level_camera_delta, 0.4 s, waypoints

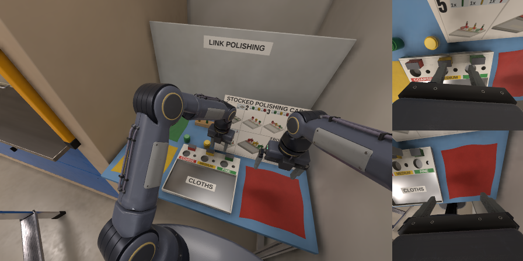R 271 495 278, 0 100 1, 95 0 -32, 110. L 110 618 474, 0 100 0, 89 0 -46, 52. Base. Camera 718, 0 73 69, 100 0 0

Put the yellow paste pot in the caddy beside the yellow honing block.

R500500500 L459502542500523500497
